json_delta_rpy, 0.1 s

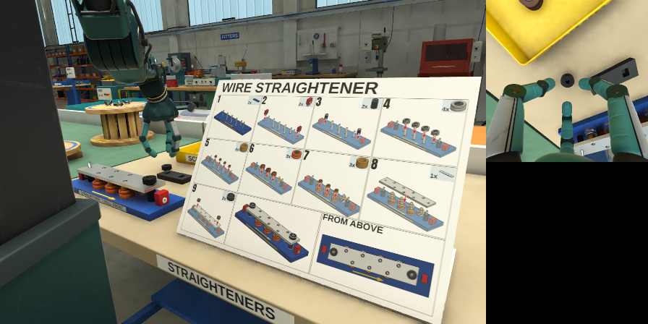R 579 170 60, 0 0 -100, -99 -12 0, 45, tips 0 -31 153, 27 15 152, -27 15 152. Base. Camera -280 -297 295, 93 25 -28, 25 -97 -5

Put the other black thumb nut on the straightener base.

{"arm": {"position": {"x": -0.8, "y": -0.6, "z": -4.9}, "rotation": {"roll": -0.2, "pitch": 0.5, "yaw": 1.0}}}
